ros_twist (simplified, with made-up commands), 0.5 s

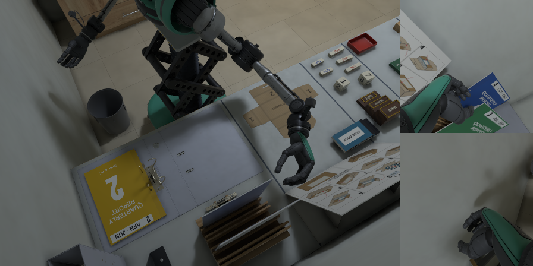R 477 -159 914, 71 65 25, 56 -33 -76, 30, tips 15 24 124, 21 70 125, 4 70 125, -12 70 121, -27 72 109. L 100 799 1075, 99 14 0, 14 -99 7, 20, tips 15 -29 124, 21 -64 125, 4 -64 125, -12 -65 121, -27 -67 109. Base. Camera 406 918 1824, -22 -42 -88, -84 54 -5

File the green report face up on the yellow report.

right_twist: {linear: {x: 0.000, y: 0.000, z: 0.000}, angular: {x: 0.00, y: 0.00, z: 0.00}}
right_gripper: {position: 0.031}
right_thumb: {thumb_x: 0.000, thumb_y: 0.000, thumb_z: 0.000}
right_index: {index_x: 0.000, index_y: 0.000, index_z: 0.000}
right_middle: {middle_x: 0.000, middle_y: 0.000, middle_z: 0.000}
right_ring: {ring_x: 0.000, ring_y: 0.000, ring_z: 0.000}
right_little: {little_x: 0.000, little_y: 0.000, little_z: 0.000}
left_twist: {linear: {x: 0.066, y: -0.005, z: 0.002}, angular: {x: 0.02, y: 0.01, z: -0.02}}
left_gripper: {position: 0.010}
left_thumb: {thumb_x: 0.003, thumb_y: -0.021, thumb_z: -0.005}
left_index: {index_x: 0.000, index_y: 0.013, index_z: -0.002}
left_middle: {middle_x: 0.000, middle_y: 0.008, middle_z: -0.002}
left_ring: {ring_x: 0.000, ring_y: 0.004, ring_z: 0.000}
left_little: {little_x: 0.000, little_y: 0.004, little_z: 0.000}
cmd_vel: {linear: {x: 0.000, y: 0.000}, angular: {z: 0.000}}
